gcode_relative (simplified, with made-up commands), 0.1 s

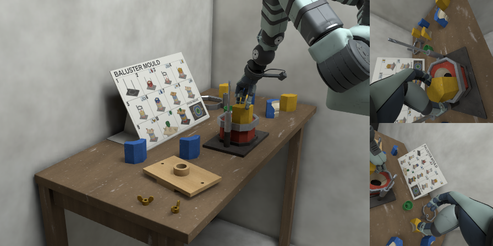R 443 -297 321, 0 0 -100, 94 34 0, 38, tips 13 14 104, 20 64 105, 5 65 105, -8 34 55. L 422 -30 154, 5 31 -95, -69 70 19, 53, tips 13 -7 105, 20 -72 106, 5 -72 105, -8 -34 55. Base. Camera -98 1198 598, 49 -79 -36, -85 -53 0

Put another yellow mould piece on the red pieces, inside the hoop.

T1 G91 G1 X0.0 Y0.0 Z0.0 A0.0 B0.0 C0.0 S38.0
T2 G91 G1 X0.4 Y0.8 Z14.1 A0.0 B0.0 C0.0 S52.6
